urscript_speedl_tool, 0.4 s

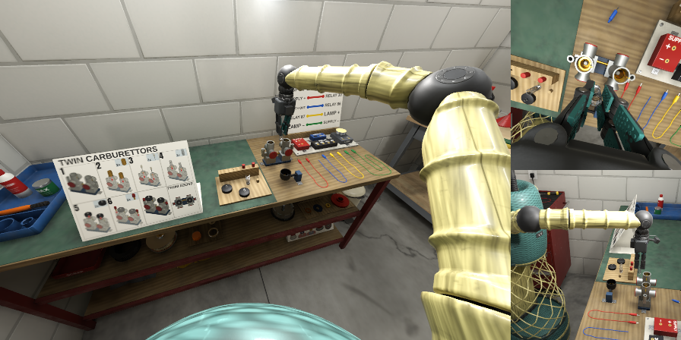R 130 377 772, -1 100 0, 96 1 28, 16. Camera 592, 0 63 78, 100 0 0

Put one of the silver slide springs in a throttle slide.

speedl(in_tool([0.080, 0.109, 0.003, 0.00, 0.00, 0.00]), a=5)
rq_move(223)
